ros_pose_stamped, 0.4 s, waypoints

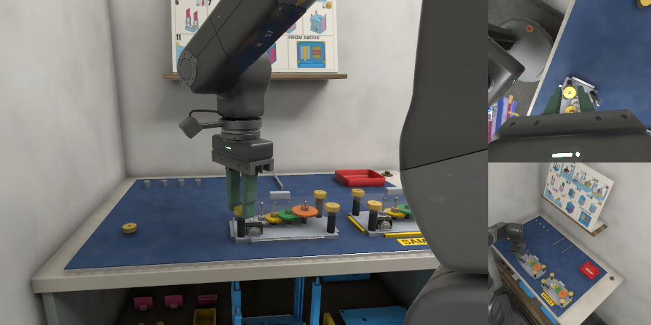R 300 272 870, 0 0 -100, 62 78 0, 31. Base. Camera -165 143 1074, 94 25 -25, 26 -97 0
pose: {position: {x: 0.3004, y: 0.2723, z: 0.8705}, orientation: {x: -0.330, y: -0.944, z: 0.000, w: 0.000}}
gripper: {position: 0.0307}
base: {forward: 0.0000, left: 0.0000, turn_left: 0.000}

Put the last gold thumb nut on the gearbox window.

pose: {position: {x: 0.2976, y: 0.2964, z: 0.8949}, orientation: {x: -0.191, y: -0.982, z: -0.001, w: 0.000}}
gripper: {position: 0.0312}
